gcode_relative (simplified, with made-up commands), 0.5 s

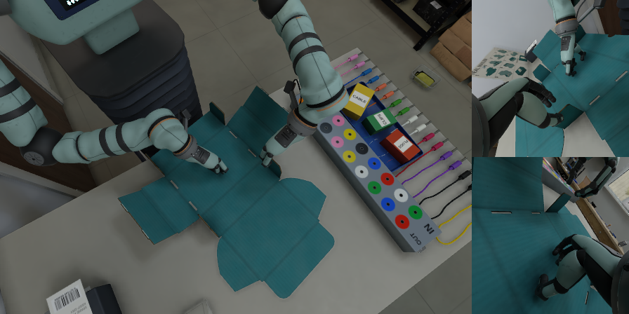R 421 -21 1, 0 0 -100, 93 37 0, 28, tips 12 11 91, 13 67 91, 5 36 63. L 528 102 98, 0 0 -100, -3 100 0, 24, tips 13 -21 104, 18 -58 105, 3 -57 105. Base. Camera 638 -114 697, -26 22 -94, 66 75 0

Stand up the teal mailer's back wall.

T1 G91 G1 X0.0 Y0.0 Z0.0 A0.0 B0.0 C0.0 S30.1
T2 G91 G1 X-0.9 Y-0.5 Z-29.2 A0.0 B0.0 C0.0 S8.1
T2 M100 (thumb) 0.2 -4.8 0.1
T2 M100 (index) 0.0 5.0 0.1
T2 M100 (middle) 0.0 6.4 0.1
